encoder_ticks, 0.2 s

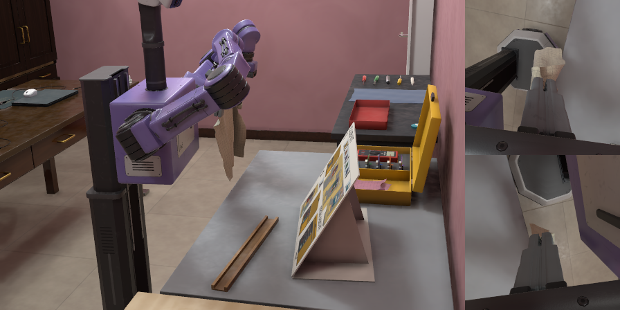R joints 119 11 103 111 -10 -113 58, 225 57 267, -18 2 -98, -98 9 18, 2. L joints 151 82 72 137 28 -160 40, 245 279 266, -17 2 -99, 98 -9 -17, 2. Torso joints 640. Base. Camera 622 -1750 756, -19 93 -32, 98 18 -4
3400,2175,3220,3306,1932,765,2703,2,3763,2979,2865,3602,2364,224,2507,2,640,0,0,2048

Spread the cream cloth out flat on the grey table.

3401,2175,3220,3306,1933,764,2703,0,3764,2979,2864,3602,2365,222,2508,0,640,0,0,2048
